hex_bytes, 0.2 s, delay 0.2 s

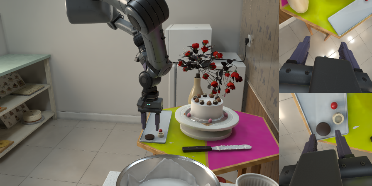R 32 493 974, 0 100 0, 97 0 -26, 45. L 74 371 1378, 35 79 -51, -82 0 -57, 70. Base. Camera 553, -1 33 94, 100 3 0

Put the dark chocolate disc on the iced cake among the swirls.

8027FF80880080080084A800800800800800800404800800800
